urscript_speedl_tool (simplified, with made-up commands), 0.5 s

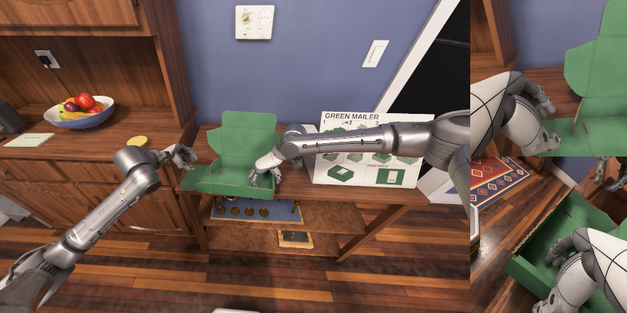R 130 538 441, 20 98 -1, -98 20 5, 68, tips 12 8 134, 25 91 136, 6 93 135, -12 94 131. L -170 463 481, 57 80 16, 9 14 -99, 32, tips 15 -27 134, 25 -75 136, 7 -75 135, -12 -75 131. Base. Camera 1365, 0 66 75, 100 0 0

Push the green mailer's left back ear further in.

right: speedl(in_tool([0.024, -0.016, -0.004, 0.00, 0.00, 0.00]), a=5)
right: rq_move(63)
right: set_thumb([0.000, 0.000, 0.000])
right: set_index([0.000, 0.005, -0.002])
right: set_middle([0.000, 0.000, 0.000])
right: set_ring([0.000, 0.000, 0.000])
left: speedl(in_tool([-0.003, 0.007, 0.020, -0.14, 0.06, 0.18]), a=5)
left: rq_move(177)
left: set_thumb([0.000, 0.000, 0.000])
left: set_index([0.000, 0.000, 0.000])
left: set_middle([0.000, 0.000, 0.000])
left: set_ring([0.000, 0.000, 0.000])
set_base([0.000, 0.000, 0.000])
